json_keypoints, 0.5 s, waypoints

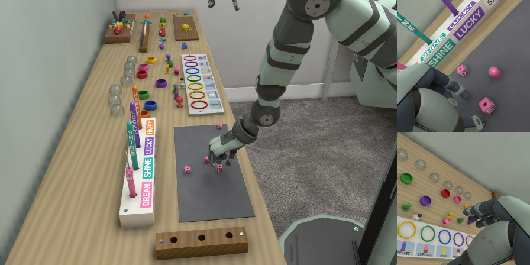R 546 -265 331, 0 0 -100, 97 -26 0, 81, tips 13 -10 103, 18 89 104, 3 90 105, -11 90 102. L 466 225 36, 3 -13 -99, -96 -27 1, 15, tips 13 -20 105, 12 -60 106, 5 -36 62, -8 -34 55. Base. Camera 361 940 600, 19 -82 -54, -98 -22 -1
{"right": {"points": [545.5, -265.1, 450.8, 496.9, -252.2, 330.8, 594.1, -278.2, 330.8], "thumb": [12.5, -10.3, 103.3], "index": [17.8, 89.0, 104.3], "middle": [3.3, 89.6, 105.3], "ring": [-10.6, 89.9, 102.2]}, "left": {"points": [461.8, 241.5, 155.2, 448.6, 220.6, 36.4, 482.6, 230.2, 36.2], "thumb": [12.6, -19.9, 104.5], "index": [12.4, -59.5, 105.8], "middle": [5.2, -36.1, 62.3], "ring": [-8.3, -33.7, 55.2]}, "base": [0.0, 0.0, 0.000]}

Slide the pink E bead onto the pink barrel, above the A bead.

{"right": {"points": [545.9, -265.2, 450.6, 497.3, -252.5, 330.5, 594.5, -278.5, 330.6]}, "left": {"points": [465.5, 233.5, 131.8, 453.7, 211.7, 13.1, 487.5, 221.6, 13.2], "thumb": [13.0, -19.7, 104.5], "index": [12.3, -59.2, 105.7], "middle": [5.1, -36.2, 62.6], "ring": [-8.3, -33.7, 55.3]}, "base": [0.1, -0.1, 0.000]}
